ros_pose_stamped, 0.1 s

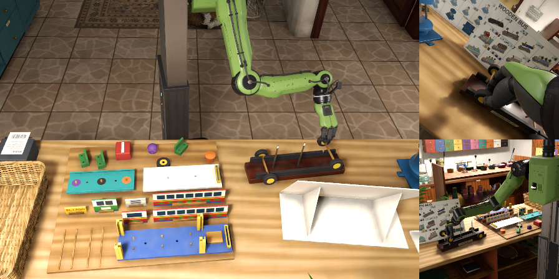R 409 -509 114, 4 -4 -100, 0 -100 4, 11, tips 15 35 125, 20 60 125, 4 60 126, -12 55 122. Base. Camera -284 -1459 1172, 17 68 -72, 98 -20 4
pose: {position: {x: 0.4091, y: -0.5086, z: 0.1143}, orientation: {x: 1.000, y: 0.000, z: 0.018, w: 0.022}}
gripper: {position: 0.0106}
thumb: {thumb_x: 0.0146, thumb_y: 0.0348, thumb_z: 0.1246}
index: {index_x: 0.0196, index_y: 0.0605, index_z: 0.1252}
middle: {middle_x: 0.0038, middle_y: 0.0603, middle_z: 0.1258}
ring: {ring_x: -0.0125, ring_y: 0.0549, ring_z: 0.1216}
base: {forward: 0.0000, left: 0.0000, turn_left: 0.000}

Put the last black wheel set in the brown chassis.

pose: {position: {x: 0.4091, y: -0.5089, z: 0.1061}, orientation: {x: 1.000, y: 0.000, z: 0.018, w: 0.023}}
gripper: {position: 0.0000}
thumb: {thumb_x: 0.0146, thumb_y: 0.0538, thumb_z: 0.1176}
index: {index_x: 0.0201, index_y: 0.0478, index_z: 0.1206}
middle: {middle_x: 0.0042, middle_y: 0.0519, middle_z: 0.1221}
base: {forward: 0.0002, left: 0.0000, turn_left: -0.001}
